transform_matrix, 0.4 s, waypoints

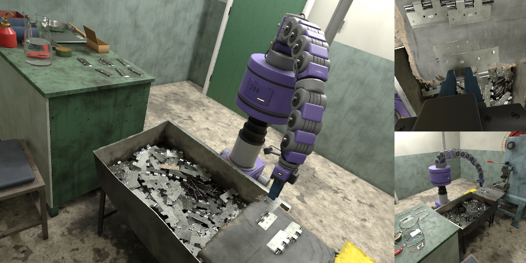R 547 384 742, 8 6 -99, 100 1 8, 17. Base. Camera 1357 548 1344, -71 -49 -50, -66 71 24
matrix: -0.018 0.997 0.081 0.547 0.998 0.013 0.064 0.384 0.062 0.082 -0.995 0.742; gripper: 0.017
base: 0.000 0.000 0.000

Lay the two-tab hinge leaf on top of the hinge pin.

matrix: -0.015 0.997 0.079 0.547 0.998 0.010 0.066 0.383 0.065 0.080 -0.995 0.742; gripper: 0.000
base: -0.003 0.018 0.000
